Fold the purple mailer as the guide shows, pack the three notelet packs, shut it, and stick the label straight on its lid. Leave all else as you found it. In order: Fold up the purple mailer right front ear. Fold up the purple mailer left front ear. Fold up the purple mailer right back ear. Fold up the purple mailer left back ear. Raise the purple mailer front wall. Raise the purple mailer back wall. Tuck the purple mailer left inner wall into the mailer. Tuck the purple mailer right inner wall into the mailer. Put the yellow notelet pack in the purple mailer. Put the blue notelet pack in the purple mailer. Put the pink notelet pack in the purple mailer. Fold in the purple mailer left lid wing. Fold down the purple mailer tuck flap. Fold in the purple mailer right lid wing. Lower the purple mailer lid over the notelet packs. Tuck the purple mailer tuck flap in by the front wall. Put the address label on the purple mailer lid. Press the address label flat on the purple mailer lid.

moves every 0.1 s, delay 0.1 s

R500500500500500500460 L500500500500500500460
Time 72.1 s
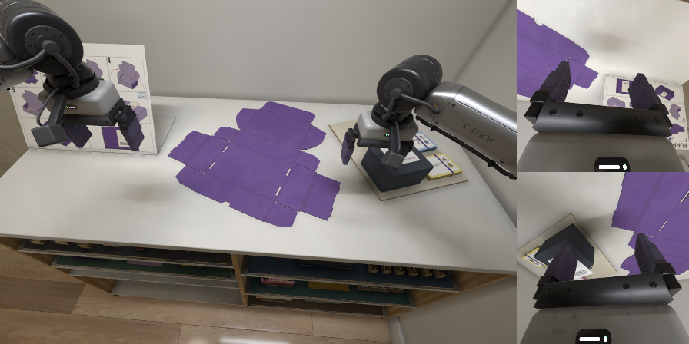C551 R562598340500600500400500507094e611563275 L431578333500600500400500507094e379546272 E504551

R498503493500503500460 L505505498500503500460
R494508483500507500460 L513514496500507500460
R492512476500509500500 L524525492500509500500
R492512475500510500460 L532532490500510500500
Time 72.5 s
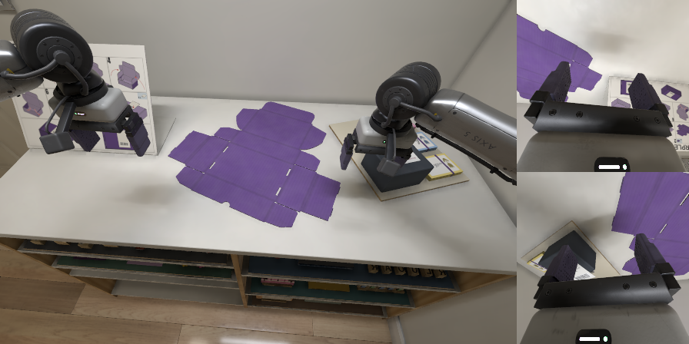C551 R561601336500600500401500513088e613563274 L435582332500600500401500513090e379547273 E504551

R492511476500510500460 L536536489500511500460
R492511476499510500460 L537538489500511500460
R492512476499511500460 L537538488500510500460e515510515
R491512476500511500460 L537538488500510500460e518509516
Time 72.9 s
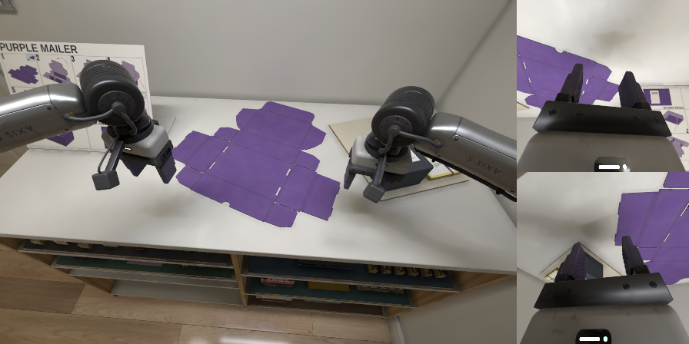C551 R557605326500600500404500528052e617566271 L450597327500600500404499528054e383552278 E504551

R491511476500510500460 L532533490500510499460
R492511476500510501461 L525525492500510499460
R494509482499507501500 L515515495500508500500
R497505491499504500500 L506507498500504500500
